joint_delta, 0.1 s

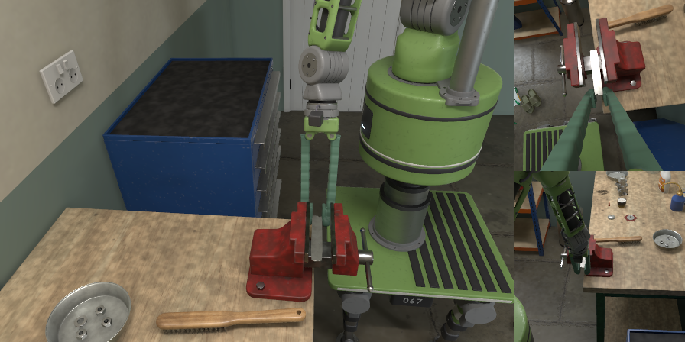R joints -48 34 131 98 15 -138, 344 423 64, 0 38 -92, 100 0 0, 16. Torso joints 114. Camera 365 1062 646, 13 -80 -58, -99 -13 -5

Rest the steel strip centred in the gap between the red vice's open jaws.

R488511481498498515484
